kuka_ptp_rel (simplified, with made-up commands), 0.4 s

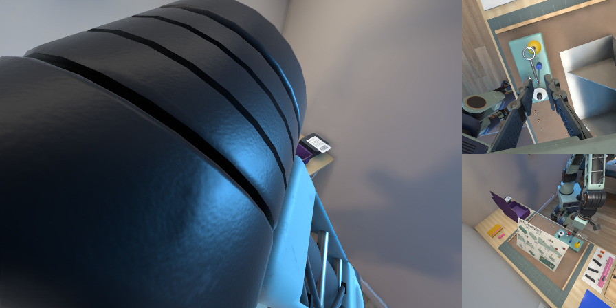R joints -91 27 -9 93 5 61 122, 84 510 1054, 0 0 -100, 67 74 0, 24. Torso joints 391. Base. Camera -5 158 1525, 63 19 -75, 29 -96 0

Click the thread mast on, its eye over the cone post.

PTP_REL {A1 5.12, A2 -1.13, A3 6.84, A4 -1.25, A5 -3.53, A6 2.05, A7 2.72}
